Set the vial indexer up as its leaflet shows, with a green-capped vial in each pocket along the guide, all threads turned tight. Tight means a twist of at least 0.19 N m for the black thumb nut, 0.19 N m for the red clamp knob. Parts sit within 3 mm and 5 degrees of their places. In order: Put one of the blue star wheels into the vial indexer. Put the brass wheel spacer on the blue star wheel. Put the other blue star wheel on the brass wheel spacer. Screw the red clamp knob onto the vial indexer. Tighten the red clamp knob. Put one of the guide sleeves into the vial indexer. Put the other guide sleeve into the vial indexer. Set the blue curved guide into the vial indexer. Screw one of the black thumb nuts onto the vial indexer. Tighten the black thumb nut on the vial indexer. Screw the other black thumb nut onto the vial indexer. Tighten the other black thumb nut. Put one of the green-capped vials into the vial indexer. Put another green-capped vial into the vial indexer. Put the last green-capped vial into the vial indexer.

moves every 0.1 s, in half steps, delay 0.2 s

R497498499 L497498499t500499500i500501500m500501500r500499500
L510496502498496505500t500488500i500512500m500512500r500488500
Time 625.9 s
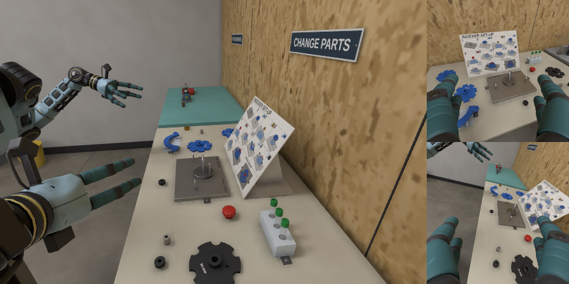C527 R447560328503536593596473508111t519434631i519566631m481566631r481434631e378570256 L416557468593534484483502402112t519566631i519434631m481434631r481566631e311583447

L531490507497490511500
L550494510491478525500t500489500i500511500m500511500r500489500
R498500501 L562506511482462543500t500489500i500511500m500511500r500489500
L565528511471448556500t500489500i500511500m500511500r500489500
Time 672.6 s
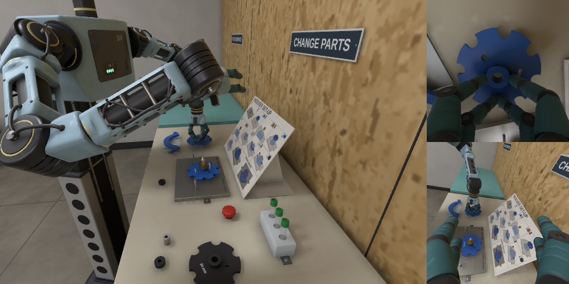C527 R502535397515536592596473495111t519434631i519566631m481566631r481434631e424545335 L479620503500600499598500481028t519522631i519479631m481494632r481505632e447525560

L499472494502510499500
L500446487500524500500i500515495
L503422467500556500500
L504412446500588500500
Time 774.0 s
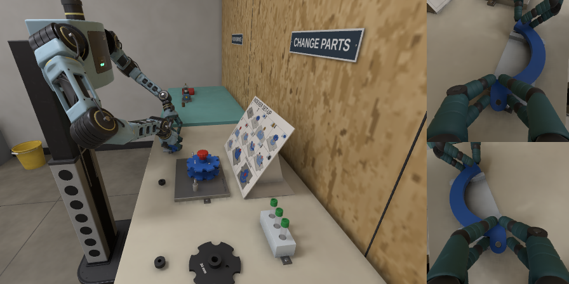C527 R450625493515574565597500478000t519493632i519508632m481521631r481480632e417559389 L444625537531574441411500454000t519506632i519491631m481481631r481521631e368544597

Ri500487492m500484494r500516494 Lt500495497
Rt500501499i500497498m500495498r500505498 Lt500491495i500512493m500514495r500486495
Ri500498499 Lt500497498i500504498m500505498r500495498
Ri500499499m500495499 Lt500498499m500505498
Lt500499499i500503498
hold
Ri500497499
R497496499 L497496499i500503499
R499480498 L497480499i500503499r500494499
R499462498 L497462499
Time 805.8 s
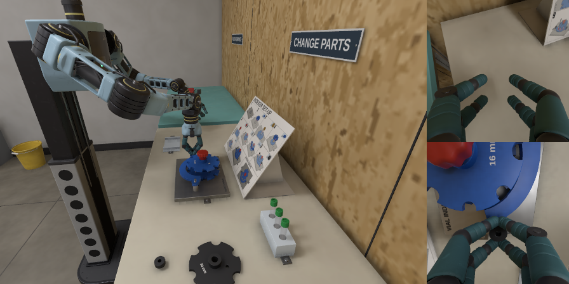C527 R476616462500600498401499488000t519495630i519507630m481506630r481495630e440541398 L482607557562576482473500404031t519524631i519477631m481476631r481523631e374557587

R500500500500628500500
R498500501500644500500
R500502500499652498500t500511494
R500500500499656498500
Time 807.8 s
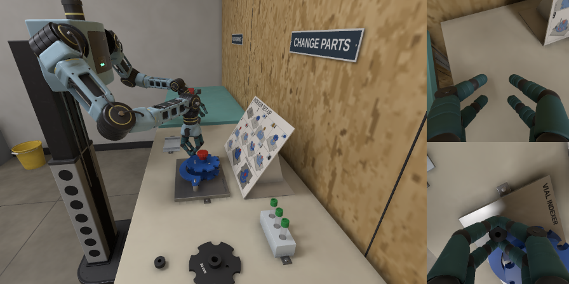C527 R475616462501600501587500451000t519495630i519506630m481506630r481495630e424561404 L482607557562576482473500404031t519524631i519477631m481476631r481523631e374557587

R498500501499656498500
R498500501499656498500
R498500501500652500500
R498502501500636500500e473522543
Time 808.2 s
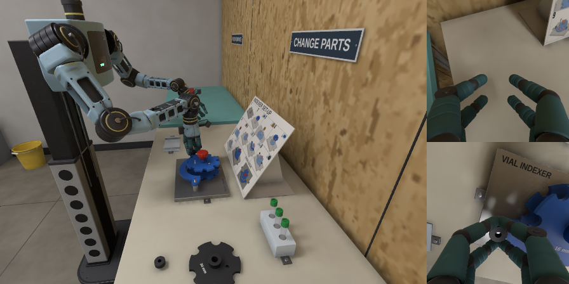C527 R475616462502600500533500406000t519496630i519506630m481506630r481495630e421565408 L482607557562576482473500404031t519524631i519477631m481476631r481523631e374557587

R498500501500612500500
R498500501497574499500
hold
hold
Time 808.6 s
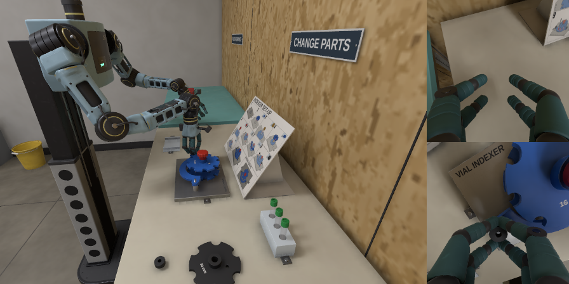C527 R475616462501600500460500408000t519496630i519506630m481506630r481495630e416569414 L482607557562576482473500404031t519524631i519477631m481476631r481523631e374557587

R498500501500506500500
hold
hold
Rt500510495
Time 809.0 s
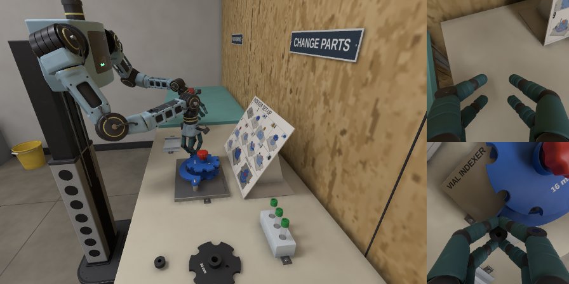C527 R475616462501600498444499417000t519496630i519506630m481506630r481495630e415569416 L482607557562576482473500404031t519524631i519477631m481476631r481523631e374557587

Rt500505497i500489494m500488494r500511494
Rt500496500i500500499m500500499r500499499
Rt499490501i500508501m500508501r500491501
Ri500509501m500509501r500491501
Ri500509502
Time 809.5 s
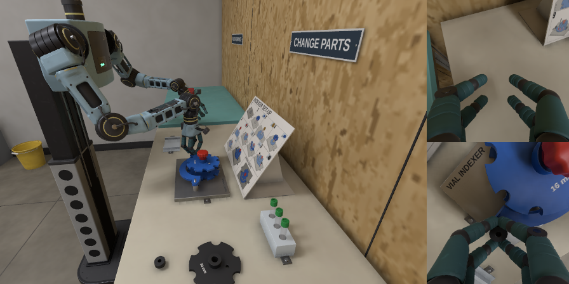C527 R475616462501600499444499417000t519492630i519507630m481507630r481493630e415569416 L482607557562576482473500404031t519524631i519477631m481476631r481523631e374557587

Ri500507501
Rt500499500i500503500m500502500r500498500
R498500496500494500500i500501500
R499496498500470500500i500499500
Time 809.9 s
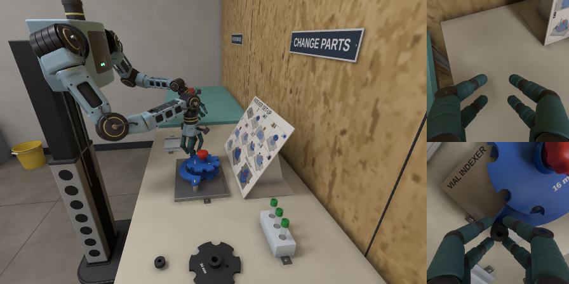C527 R475617463501600499444499417014t518485631i519516631m481515631r481486631e415569416 L482607557562576482473500404031t519524631i519477631m481476631r481523631e374557587

R499494498500438500500
R499490498500402500500
R498488496501376502500e536476461
R498490496499358503500e540470456
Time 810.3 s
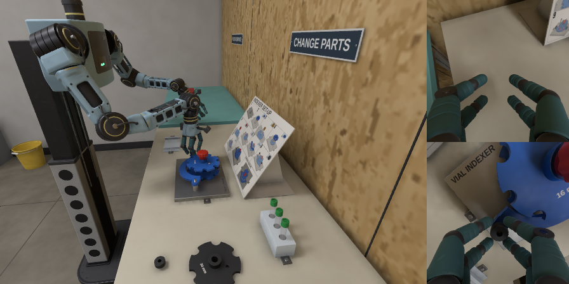C527 R475616463501600498460499408014t518485631i519516631m481515631r481485631e416569415 L482607557562576482473500404031t519524631i519477631m481476631r481523631e374557587

R498492496499350503500
R498496496499346503500
R498498496499346503500
R497498499500346504500
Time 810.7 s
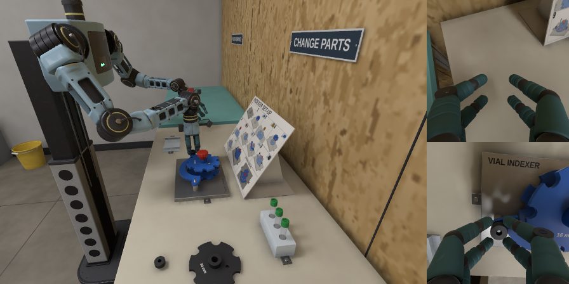C527 R476615463502600498541498409014t518485631i519515631m481515631r481485631e422564408 L482607557562576482473500404031t519524631i519477631m481476631r481523631e374557587

R499498498500346504500
R499498498500344504500
R498498496501344502500e533462476
R498498496501344502500
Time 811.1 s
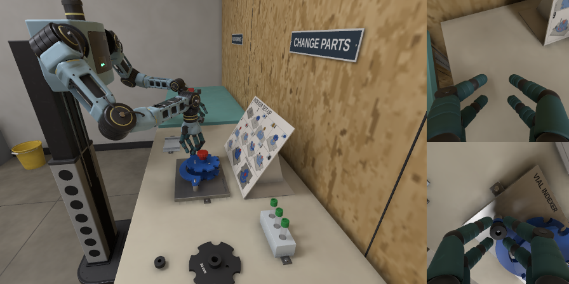C527 R476615463501600498595499468014t518485631i519515631m481515631r481485631e427559404 L482607557562576482473500404031t519524631i519477631m481476631r481523631e374557587

R498498496501344502500
R497498499499344503500
R497498499499346503500
R497498499499346503500
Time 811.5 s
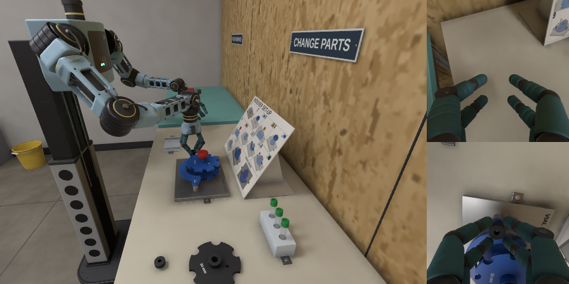C527 R476615462501600499588499548014t518485631i519515631m481515631r481485631e431554400 L482607557562576482473500404031t519524631i519477631m481476631r481523631e374557587

R499498498499346503500
R498498496499344503500
R499498498499344503500
R499498498501344502500
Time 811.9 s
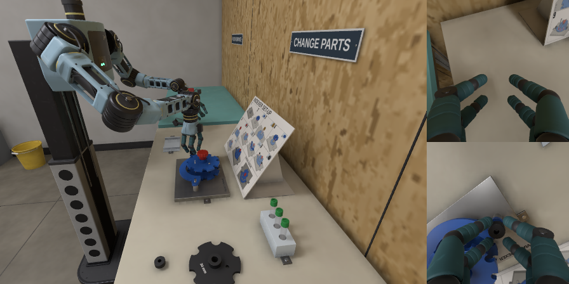C527 R475614463501600499535501594014t518485631i519515631m481515631r481485631e433550399 L482607557562576482473500404031t519524631i519477631m481476631r481523631e374557587

R499498498501344502500
R497498499501344502500e522468495
R497498499501344502500
R499498498500344500500
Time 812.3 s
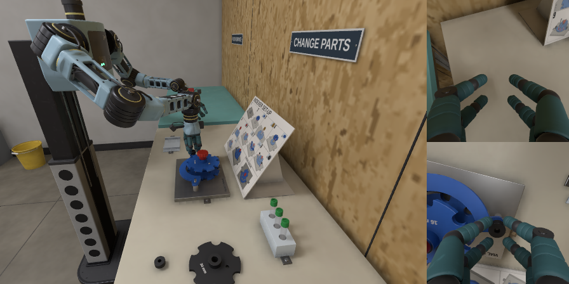C527 R475614463501600500446501584014t518485631i519515631m481515631r481485631e437545397 L482607557562576482473500404031t519524631i519477631m481476631r481523631e374557587

R499498498500344500500
R498498496500344500500
R496500497500344500500
R497502499500346500500
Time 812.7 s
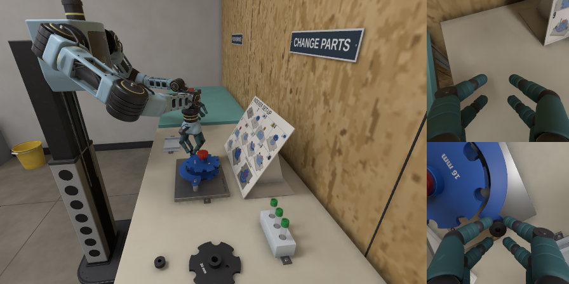C527 R476614463501600500401501517014t518485631i519515631m481515631r481485631e440541397 L482607557562576482473500404031t519524631i519477631m481476631r481523631e374557587

R497506499500350500500
R497508499500366500500
R499508498500390500500t500504500i500495500m500494500r500505500
R499504498500426500500
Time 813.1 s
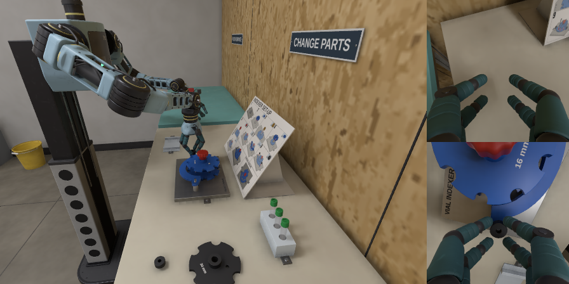C527 R475615463500600500414500449014t518485631i519515631m481515631r481485631e441539397 L482607557562576482473500404031t519524631i519477631m481476631r481523631e374557587

R499502498t500504500i500495500r500505500
Rt500504500i500494500m500494500r500505500
Rt500504500i500494500m500494500r500505500
Rt500504500i500494500r500505500
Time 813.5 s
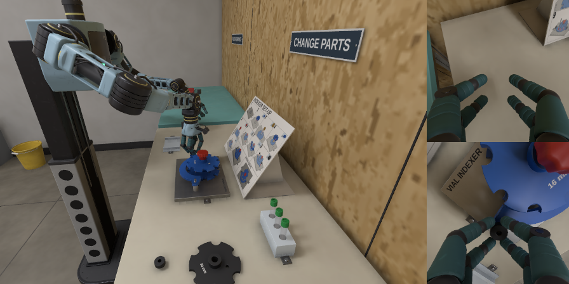C527 R476616462500600500441500419004t518490631i519511631m481509631r481490631e442537397 L482607557562576482473500404031t519524631i519477631m481476631r481523631e374557587

R497500499500504500500t500505500m500499499r500504500
R497500499500528500500t500502499i500495497m500494497r500504498
R497500499500560500500t500506496i500488493m500487493r500511494
R497500499500598500500t500509494i500483490m500481490r500516491e496508502
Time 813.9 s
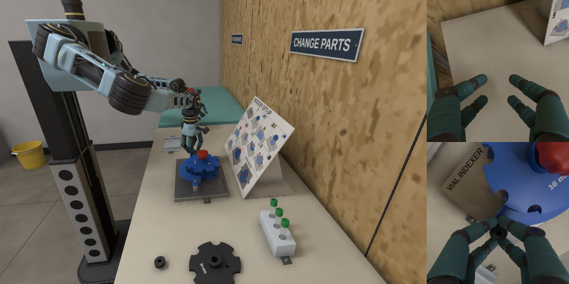C527 R475616462500600500441500419000t518493631i519508632m481508632r481493632e442537397 L482607557562576482473500404031t519524631i519477631m481476631r481523631e374557587

R498498501500624500500t500508496i500486493m500484492r500513493
R498498501500642500500t500509496i500485492m500483491r500514492
R498498501500650500500i500484491m500481490r500516491
R498498501500654500500t500510495i500483490m500480489
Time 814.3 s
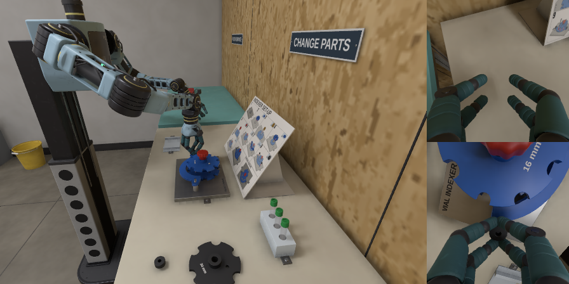C527 R475616462500600500410500457000t518494630i519505630m481506631r481495630e441539397 L482607557562576482473500404031t519524631i519477631m481476631r481523631e374557587

R498498501499654498500i500483491r500516491
R498498501499656498500
R498498501499656498500
R498498501500656500500
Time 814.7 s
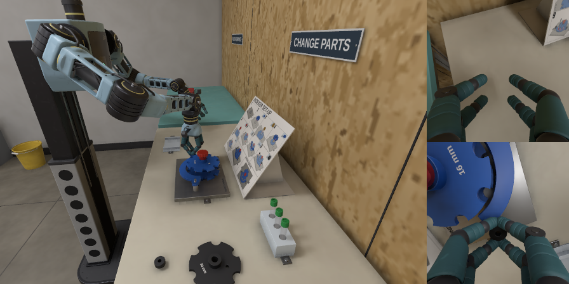C527 R475616462500600500406500535000t519494630i519505630m481506631r481495630e439542397 L482607557562576482473500404031t519524631i519477631m481476631r481523631e374557587

R498498501500656500500
R498498501500654500500
R498498501500654500500e486522507
R498498501500656500500
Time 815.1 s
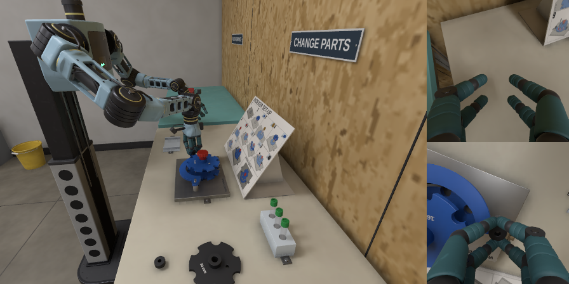C527 R475616462500600500462500593000t519493630i519505630m481506631r481495630e437546398 L482607557562576482473500404031t519524631i519477631m481476631r481523631e374557587

R498498501500656500500
R498498501499656498500
R498498501499656498500
R498498501499656498500
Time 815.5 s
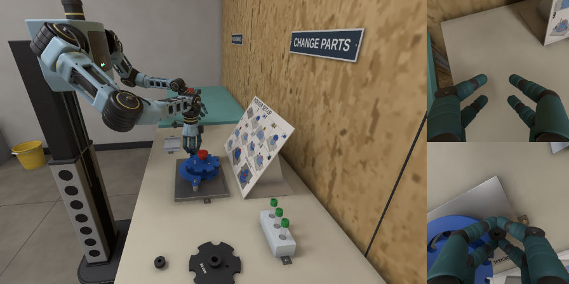C527 R475616462500600500551500586000t519493630i519504630m481506631r481495630e433551399 L482607557562576482473500404031t519524631i519477631m481476631r481523631e374557587

R498500501500656500500
R498500501500654500500
R498498501500654500500e477528517
R496498502499654498500
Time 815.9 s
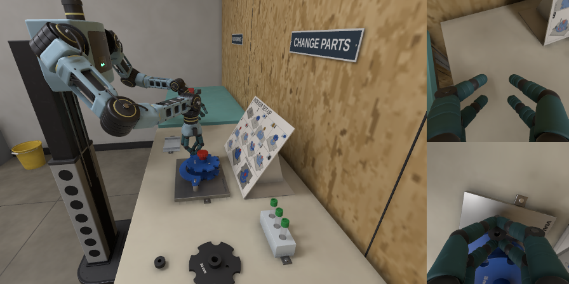C527 R476616462500600500595500531000t519493630i519504630m481506631r481495630e430555401 L482607557562576482473500404031t519524631i519477631m481476631r481523631e374557587

R496498502499656498500
R496500502499656498500
R498498501499656498500
R498498501499654498500
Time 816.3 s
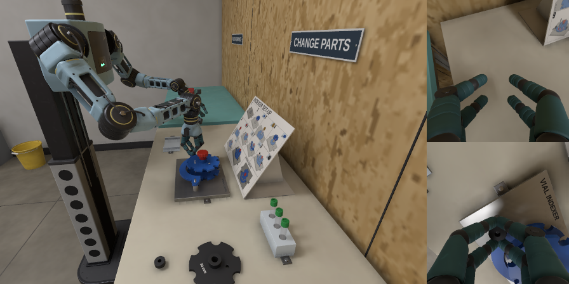C527 R476616462500600500588500452000t519493630i519504630m481506631r481495630e426559403 L482607557562576482473500404031t519524631i519477631m481476631r481523631e374557587

R498498501499654498500e470528534
R499500503499654498500
R499500503499650498500
R498500501500634500500
